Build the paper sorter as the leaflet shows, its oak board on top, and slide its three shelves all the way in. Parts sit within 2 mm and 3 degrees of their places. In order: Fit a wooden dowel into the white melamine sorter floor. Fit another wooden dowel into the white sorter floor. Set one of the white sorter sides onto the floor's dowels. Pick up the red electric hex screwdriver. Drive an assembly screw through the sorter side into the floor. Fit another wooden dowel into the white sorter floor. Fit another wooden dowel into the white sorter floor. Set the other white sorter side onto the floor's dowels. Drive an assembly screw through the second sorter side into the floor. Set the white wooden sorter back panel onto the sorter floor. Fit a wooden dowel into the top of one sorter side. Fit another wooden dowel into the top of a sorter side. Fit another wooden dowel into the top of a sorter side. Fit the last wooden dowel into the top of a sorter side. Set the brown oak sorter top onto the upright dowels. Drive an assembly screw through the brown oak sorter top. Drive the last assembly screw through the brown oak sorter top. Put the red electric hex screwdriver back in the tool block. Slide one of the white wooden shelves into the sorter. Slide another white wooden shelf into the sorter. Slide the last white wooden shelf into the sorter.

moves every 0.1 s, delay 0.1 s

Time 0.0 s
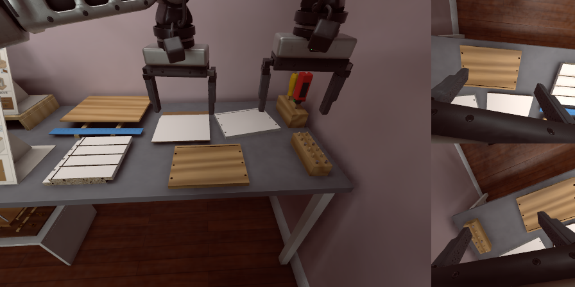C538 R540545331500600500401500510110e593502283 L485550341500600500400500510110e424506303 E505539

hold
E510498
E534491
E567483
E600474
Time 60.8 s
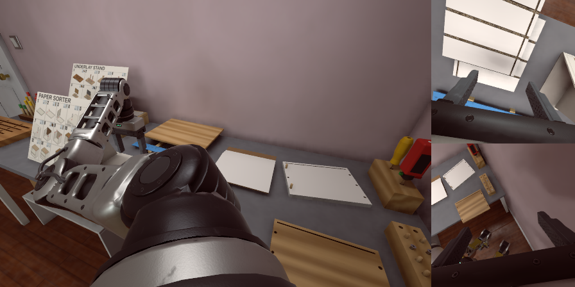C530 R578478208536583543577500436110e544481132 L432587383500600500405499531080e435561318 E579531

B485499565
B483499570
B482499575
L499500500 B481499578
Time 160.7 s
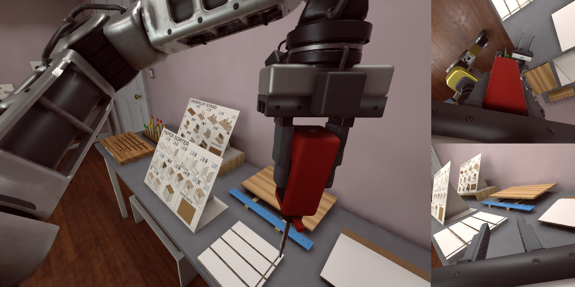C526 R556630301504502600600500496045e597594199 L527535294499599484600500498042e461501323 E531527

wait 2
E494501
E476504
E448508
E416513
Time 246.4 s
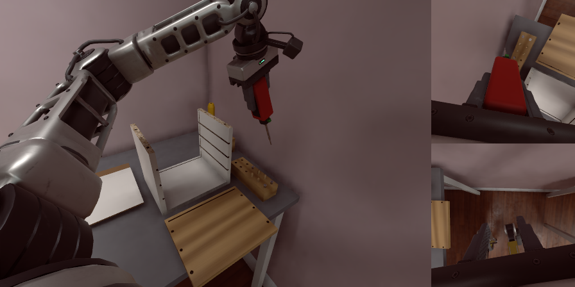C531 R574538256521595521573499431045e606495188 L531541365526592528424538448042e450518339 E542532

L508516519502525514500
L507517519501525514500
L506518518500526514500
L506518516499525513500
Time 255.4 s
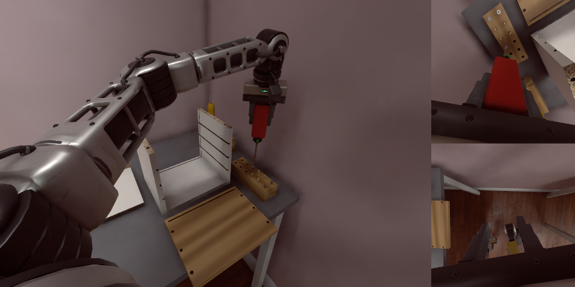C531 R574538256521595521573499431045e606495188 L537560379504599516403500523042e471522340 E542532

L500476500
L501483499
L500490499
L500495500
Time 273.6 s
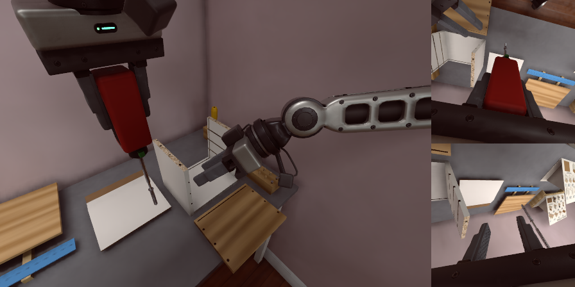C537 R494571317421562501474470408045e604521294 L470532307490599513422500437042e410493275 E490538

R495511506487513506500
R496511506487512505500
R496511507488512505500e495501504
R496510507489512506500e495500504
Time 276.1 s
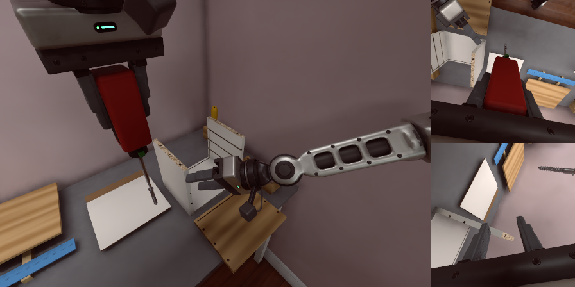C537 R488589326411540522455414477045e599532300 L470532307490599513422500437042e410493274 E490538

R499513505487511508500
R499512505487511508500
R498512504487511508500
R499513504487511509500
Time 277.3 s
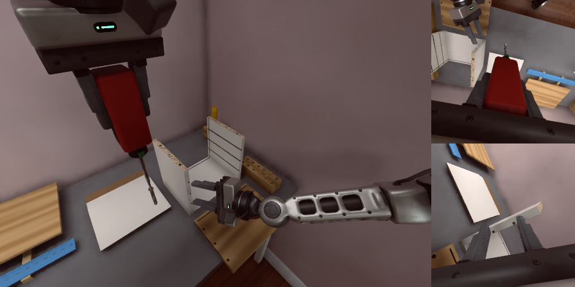C537 R487606332414523545499410544045e598563292 L470532307490599513422500437042e410493274 E490538

R500513501488509511500
R500513502488509511500
R501512501488509512500
R501512501488509512500
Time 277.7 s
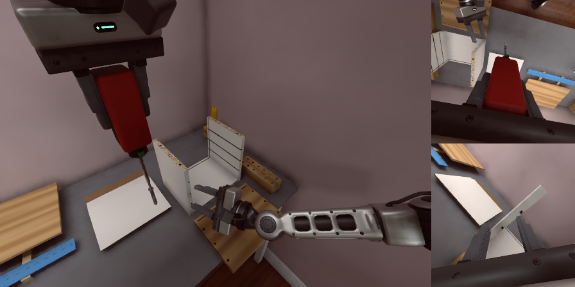C537 R487611333417518553520421558045e596572287 L470532307490599513422500437042e410493274 E490538

R500512501488508512500e493514492
R500511501489508512500e492513493
R500512501489508513500e492514492
R500512501489508513500
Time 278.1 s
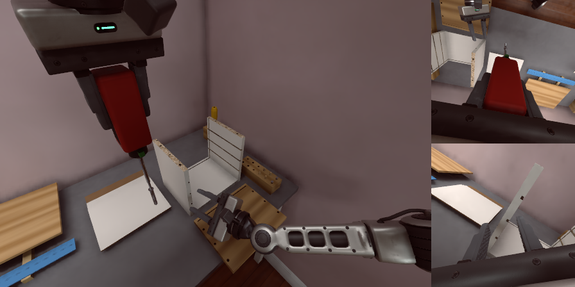C537 R487616333421513560541438567045e594579283 L470532307490599513422500437042e410493274 E490538

R500511501489507513500
R500511500489507514500
R499511501489507514500
R498510501489507514500
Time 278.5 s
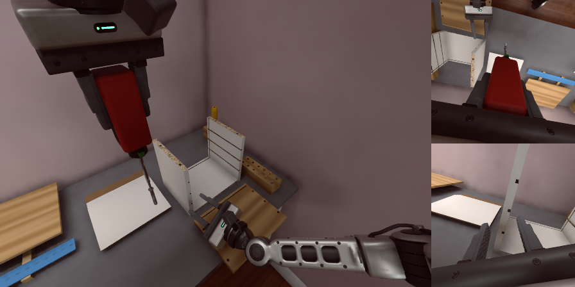C537 R487621333426507567559460570045e590585279 L470532307490599513422500437042e410493274 E490538

R498509502490507514500
R498509502491507514500
R497506502492506513500
R496504502493505511500e489505499
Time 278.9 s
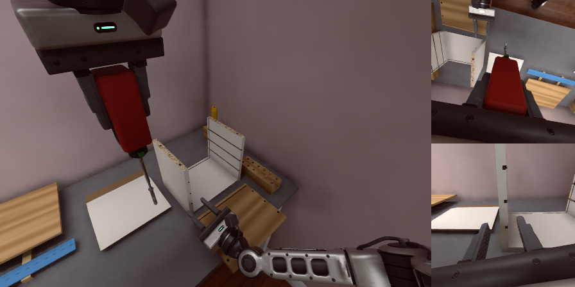C537 R486625334432502574572485567045e585590276 L470532307490599513422500437042e410493274 E490538

R497502502495503508500
R498501501497502505500
hold
hold
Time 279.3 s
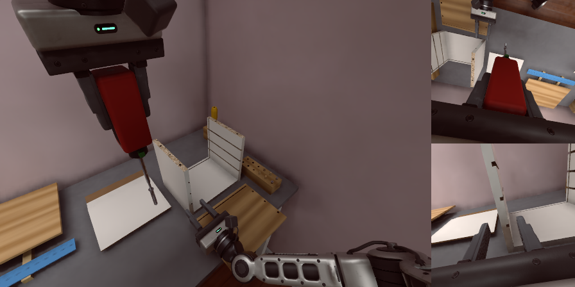C537 R485627335436500577577499564045e581592276 L470532307490599513422500437042e410493274 E490538

hold
R496499505
R492498510500499500500
R489498514
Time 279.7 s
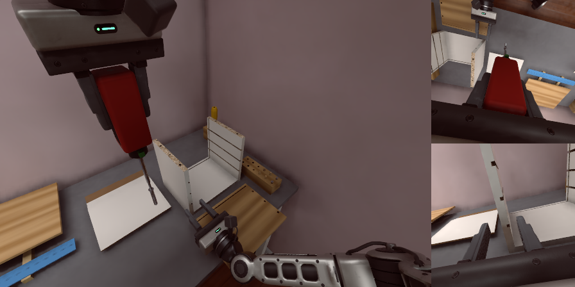C537 R484627336436500577577500564045e580592276 L470532307490599513422500437042e410493275 E490538

R487499517
R483500520
R480500523
R478500524
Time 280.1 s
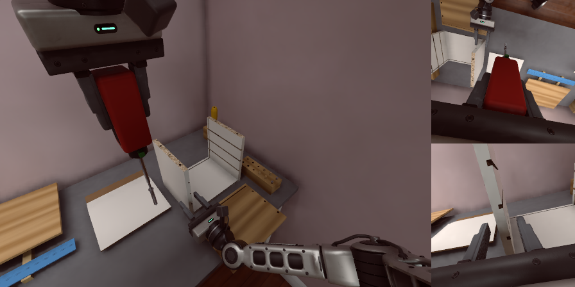C537 R478626343436500577577500564045e574592279 L470532307490599513422500437042e410493275 E490538

R480500523
R485500517
R491500511
R496500505
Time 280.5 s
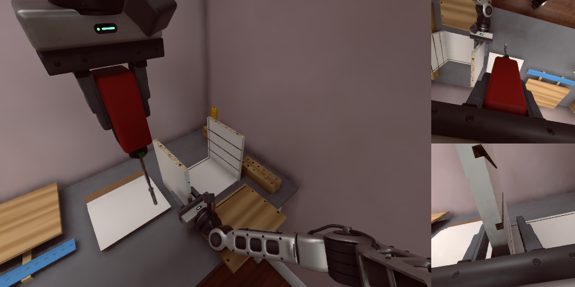C537 R470626353436500577577500564045e563592284 L470532307490599513422500437042e410493274 E490538

hold
hold
R500500499499500500460
R500500500499500500460
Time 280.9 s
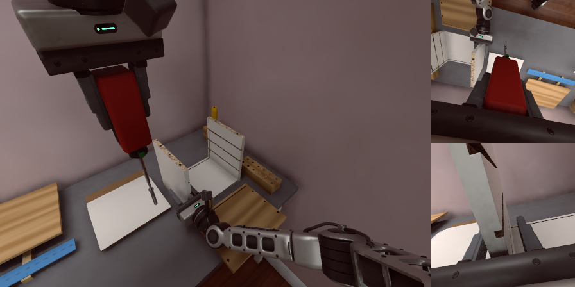C537 R469626354436500577577500564045e561592284 L470532307490599513422500437042e410493274 E490538

R500500500500499500476
hold
hold
R500497500e502497503
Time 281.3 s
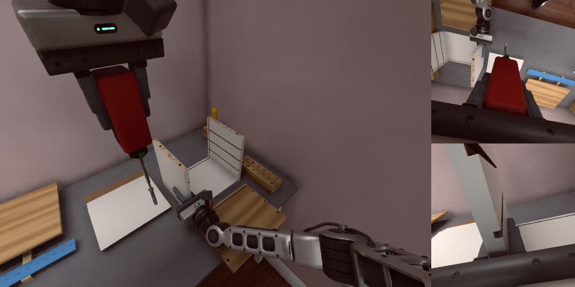C537 R469626354436500576576500564015e562592284 L470532307490599513422500437042e410493275 E490538

R500494499e504497504
R499488499500500499500
R499482499502500498500
R500482500505499496500
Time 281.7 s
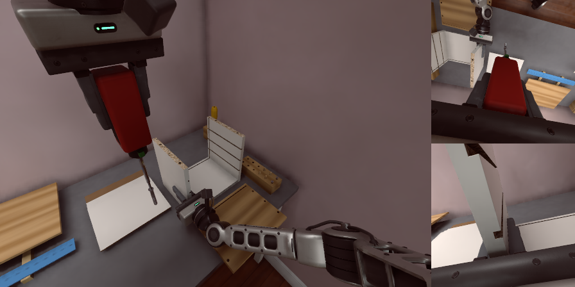C537 R469624353435502576576502564015e563591285 L470532307490599512422500437042e410493274 E490538

R500484501511499492500
R500484501515500488500
R500486501517500485500
R501488500520500483500
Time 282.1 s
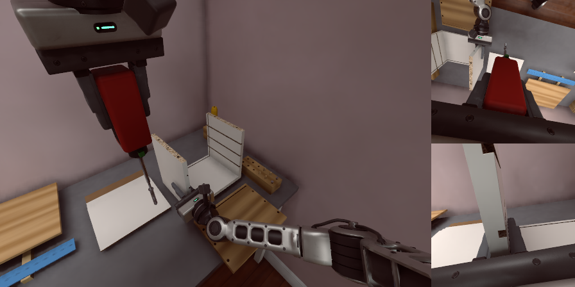C537 R469619353435503576576490565017e566590285 L470532307490599512422500437042e410493274 E490538

R502489501520499483500e502494506
R504489504519500483500e504493507
R507489506518500484500e506493507
R509490507517500484500e507493506
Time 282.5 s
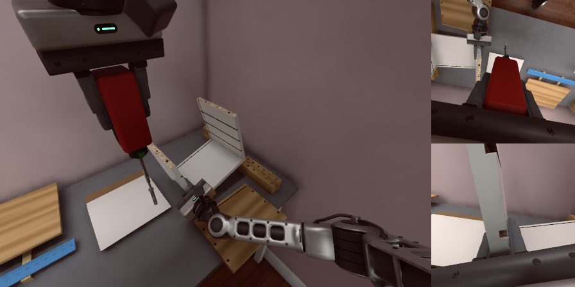C537 R471616355435502576569460560017e568588287 L470532307490599512422500437042e410493274 E490538

R510491507517500484500e508492506
R510490509518500483500
R511491509518500483500
R512490510517500484500
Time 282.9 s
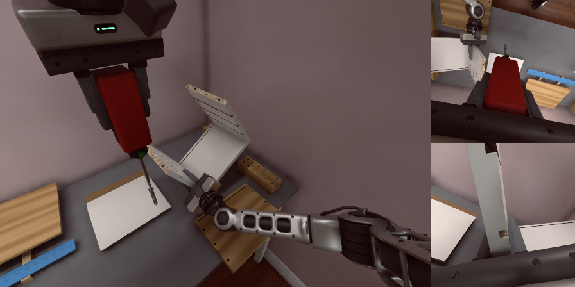C537 R475614358435502576557435550017e571585289 L470532307490599512422500437042e410493274 E490538

R514491510517500484500
R514491511517500485500
R514491511517500485500
R514492511516501485500e508490506
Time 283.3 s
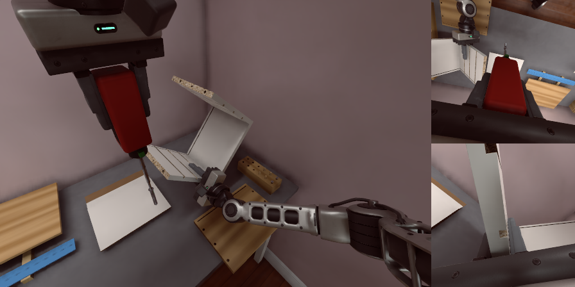C537 R481612363435501576540416536017e575582291 L470532307490599512422500437042e410493274 E490538

R515491512516501485500e508489507
R515491512516500485500e507490506
R516492513516500485500e507490504
R515492512516501486500e506491504
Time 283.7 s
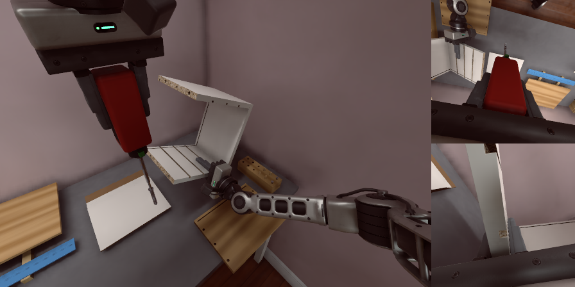C537 R487610368435501576520404519017e579578293 L470532307490599512422500437042e410493274 E490538

R516492512516501486500
R516492513515500486500
R516493513514500487500
R516493513514501488500
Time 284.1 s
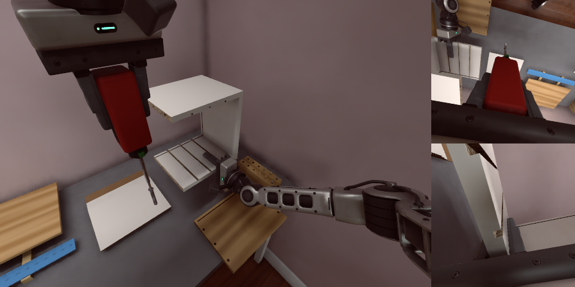C537 R494608374435501576497400499015e582574295 L470532307490599512422500437042e410493274 E490538

R515493512513501489500
R516493512512501489500
R515494512512501489500
R515494512512501489500
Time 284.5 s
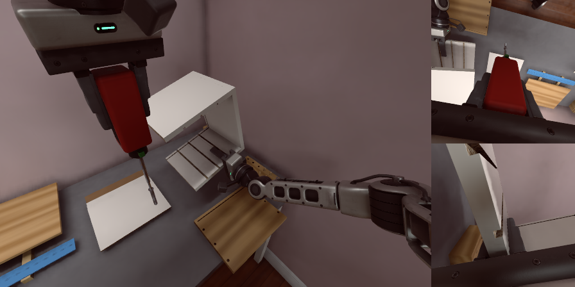C537 R501607379436501577476405481015e584571296 L470532307490599512422500437042e410493274 E490538

R514494511512501490500
R514494511511501490500e502491504
R513494510511500490500
R513494510511500490500
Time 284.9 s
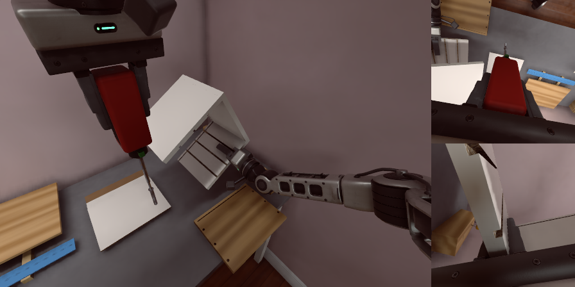C537 R507607384436501577457417465015e585568297 L470532307490599512422500437042e410493274 E490538

R512495509512501491500
R511495508511501491500
R510495508511501490500
R510494507511501490500
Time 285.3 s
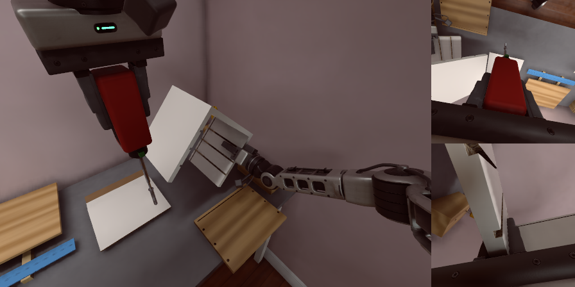C537 R512606388436501577441435452015e585566298 L470532307490599512422500437042e410493274 E490538

R509495506511500491500
R506495504510500492500
R504495503510501492500
R501496501510501492500
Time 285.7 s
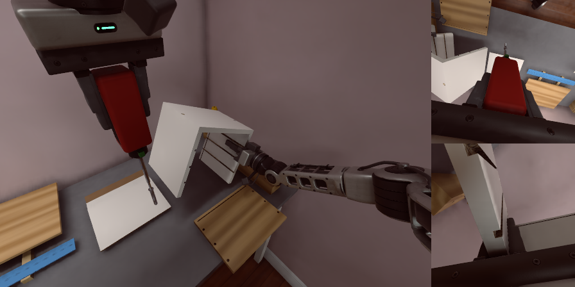C537 R516606391437501577429459442015e585565299 L470532307490599512422500437042e410493274 E490538

R500496499510500492500
R500496498510500492500e500498501
R500495499510500492500e500497501
R500496499508500494500
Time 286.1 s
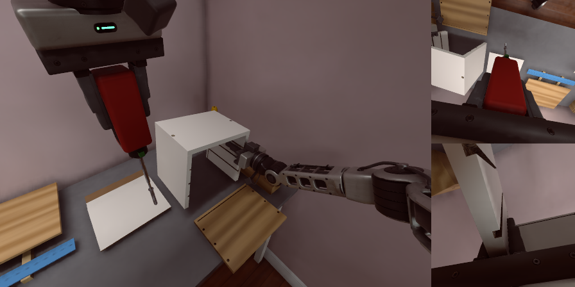C537 R516606391437501577423485438015e585565299 L470532307490599512422500437042e410493274 E490538

R500499499505500497500
R500503499503500501500
R499506498501500503500
R499508498
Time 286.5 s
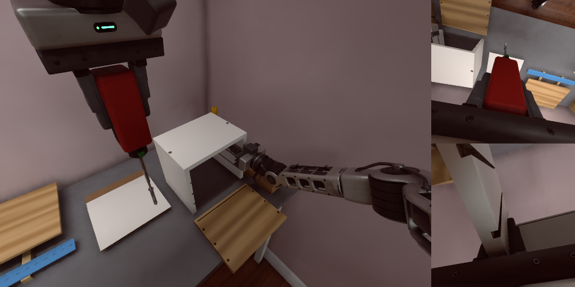C537 R516608391436500577423500436016e584566299 L470532307490599512422500437042e410493274 E490538

R500507499
R501506499
R499504498
R499501498
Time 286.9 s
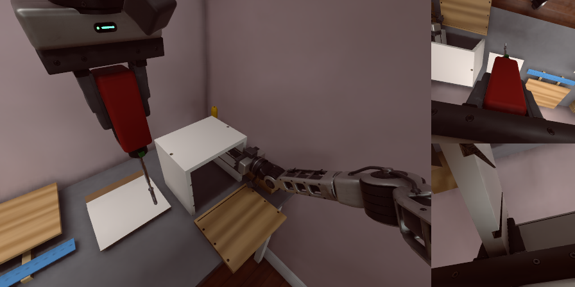C537 R516612391437500577423498437015e581568299 L470532307490599512422500437042e410493274 E490538

hold
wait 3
R500500499
hold
hold
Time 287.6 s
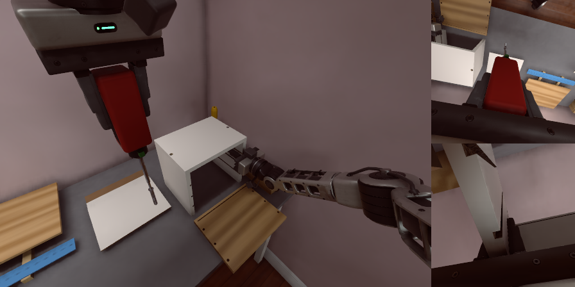C537 R516612391437499577423499437015e580569299 L470532307490599513422500437042e410493274 E490538

L500498504
L500498510
L499497520e507494500
L498495530e511492501
L498493539e516497508
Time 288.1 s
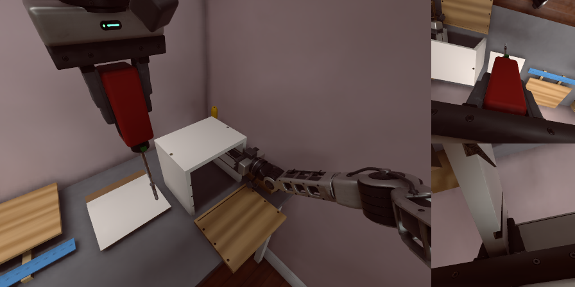C537 R516612391437499577423499437015e580569299 L470532312490599512422500437042e412492275 E490538

L498494546501500500500e520503514
L497495549e524505516
L497496550e528506516
L497498550e532507516
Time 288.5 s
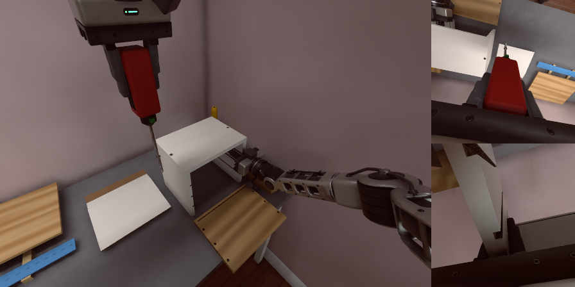C537 R516612391437499577423499437015e580569299 L469530330490599512422500437042e420493280 E490538

L497500548501500501500
L497502542
L498505534
L499507522
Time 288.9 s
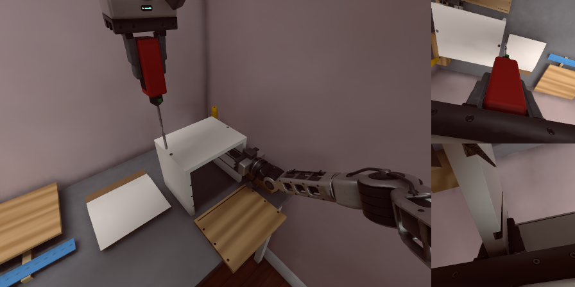C537 R516612391437498577423499437015e580569299 L468530351489599512423500437042e435496287 E490538

L500507511
L500504504
hold
hold
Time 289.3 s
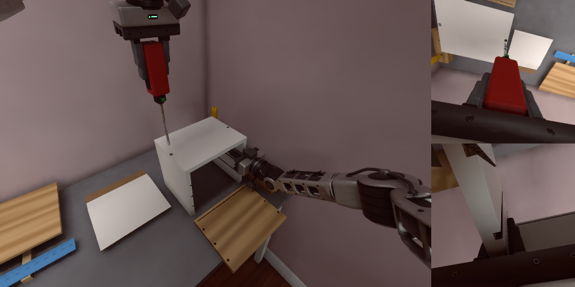C537 R516612391437498577423499437015e580569299 L468533357489599513423500437042e441500289 E490538

hold
hold
hold
hold
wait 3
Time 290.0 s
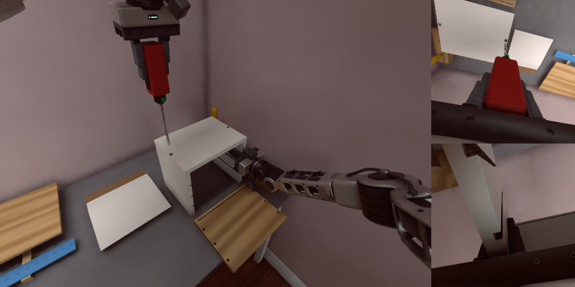C537 R516612391437498577423499437015e580569299 L468533357489599513422500437042e441500289 E490538

hold
hold
hold
hold
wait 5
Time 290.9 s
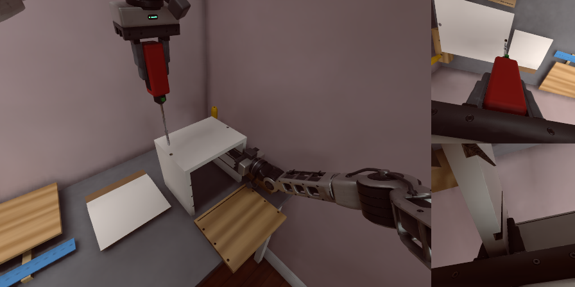C537 R516612391437497577423499437015e580569299 L468533357489599513422500437042e441500289 E490538

hold
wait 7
L500502499
L500506499
L500511500
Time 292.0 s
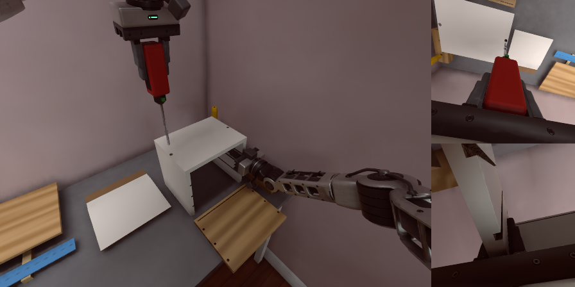C537 R516612391437497577423499437015e580569299 L468533357489599513422500437042e441500289 E490538

L500514500
L500515500
L500513500500500499500
L500510500
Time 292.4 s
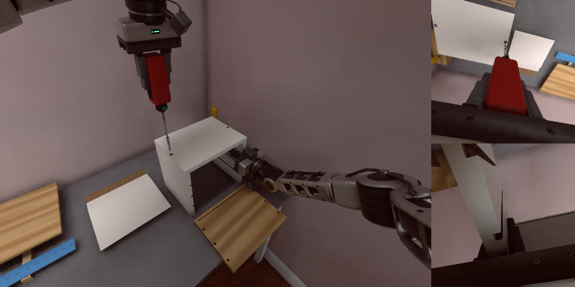C537 R516612391437497577423499437015e580570299 L468539357489599513422500437042e437502290 E490538

L501508500
L500508500
L500508500
L500508500
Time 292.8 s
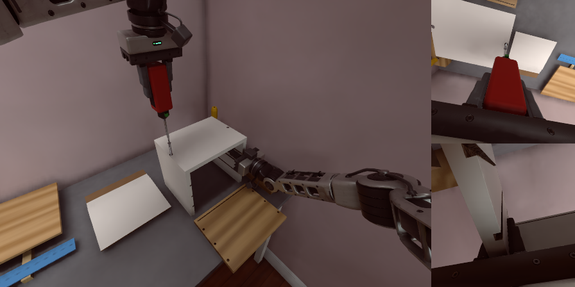C537 R516612391437497577423499437015e579570299 L468543357490599513422501437042e435504290 E490538

L501507499
L500505500
L500505500
L500506500
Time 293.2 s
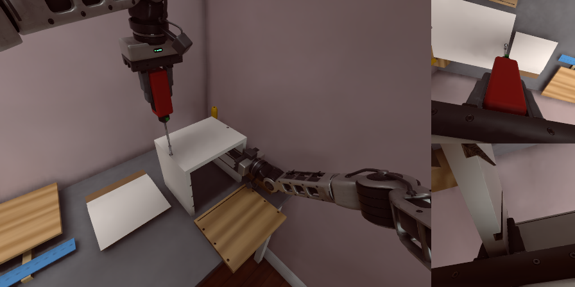C537 R516612391437497577423499437015e579570299 L468546357490599514422501437042e434505290 E490538

hold
hold
hold
L500506501
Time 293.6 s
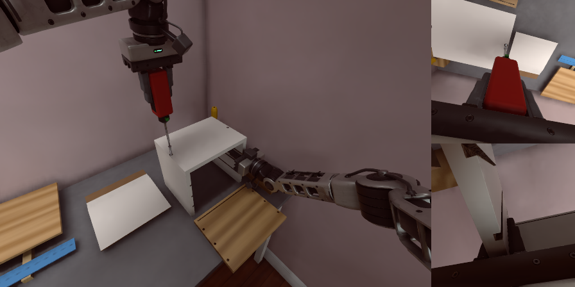C537 R516612391437497577423499437015e579570299 L468546357490599513423501436042e434505291 E490538

L500507501
L501508501
L501509501
L501509501
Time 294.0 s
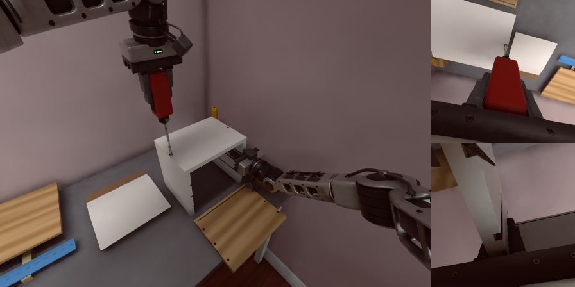C537 R516612392437497577423499437015e579570299 L468547357490599513423501436042e434505291 E490538

L500509501
L500510501
hold
hold
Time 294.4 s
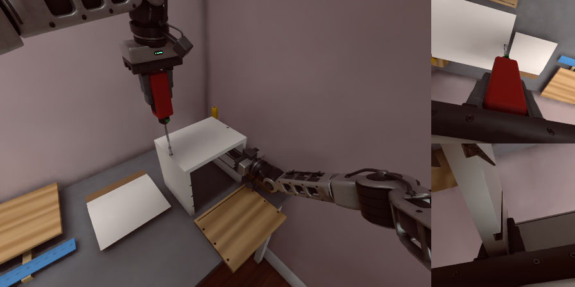C537 R516612392437497577423499437015e579570300 L468547357490599513423501436042e434505291 E490538

L500510501
hold
hold
L500510501
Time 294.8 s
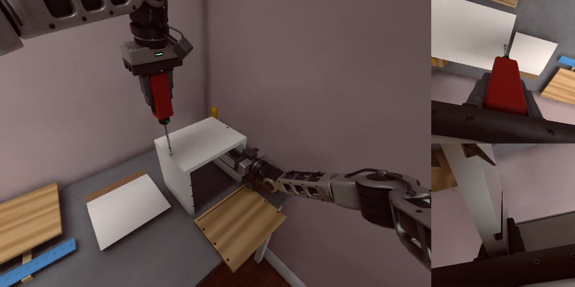C537 R516612392437497577423499437015e579570299 L468548357490599513423501436042e433505291 E490538

hold
hold
L500509501
L501509501
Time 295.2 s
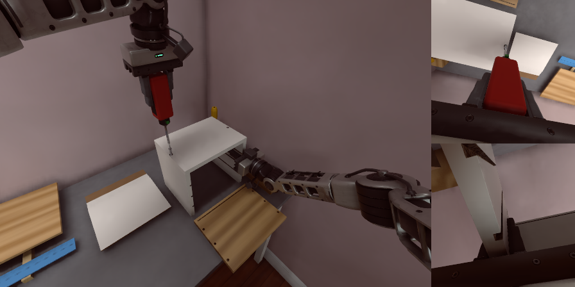C537 R516612392437497577423499437015e579570299 L468548357490599513424501435042e433505291 E490538

L501509501
L500509501
L500509501
L500509501
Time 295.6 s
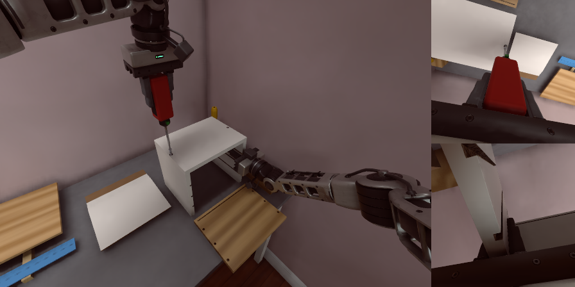C537 R516612392437497577423499437015e579570299 L468549357490599513424501435042e433506291 E490538

L501509501
L501510501
hold
hold
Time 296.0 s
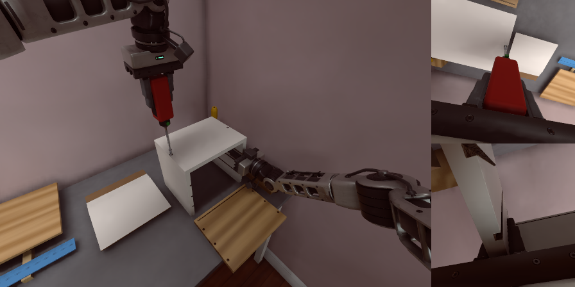C537 R516612392437497577423499437015e579570299 L468549357490599513424501435042e433506291 E490538

L500509501
L500510501
hold
hold
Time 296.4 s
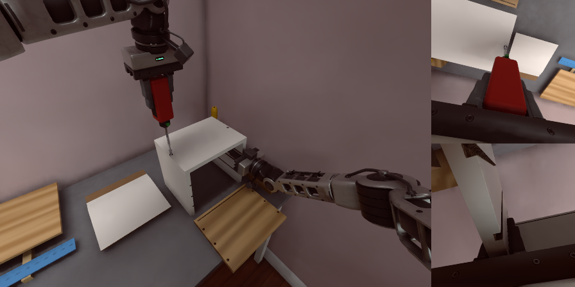C537 R516612391437497577423499437015e579570299 L468550357490599513424501435042e433506291 E490538

L501509501
L501510501
hold
hold
